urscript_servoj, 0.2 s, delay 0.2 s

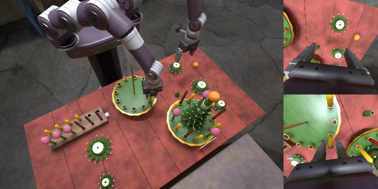R joints -33 63 -9 87 0 38 53, 474 75 955, 0 0 -100, 34 94 0, 34. L joints 29 30 13 112 0 24 -29, 374 365 1004, 0 0 -100, 0 100 0, 94. Torso joints 811. Base. Camera 766 -149 1662, -40 23 -89, 50 86 0
servoj([-0.5684, 1.1053, -0.1504, 1.5123, 0.0000, 0.6699, 0.9193]) # right
rq_move(164) # right
servoj([0.5096, 0.5299, 0.2341, 1.9580, -0.0026, 0.4196, -0.5073]) # left
rq_move(0) # left
set_torso([0.811])
set_base([0.000, 0.000, 0.0000])

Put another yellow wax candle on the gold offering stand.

servoj([-0.5672, 1.0596, -0.1553, 1.5366, -0.0009, 0.6946, 0.9187]) # right
servoj([0.5099, 0.5286, 0.2345, 1.9596, -0.0023, 0.4184, -0.5078]) # left
set_base([0.000, 0.000, -0.0002])
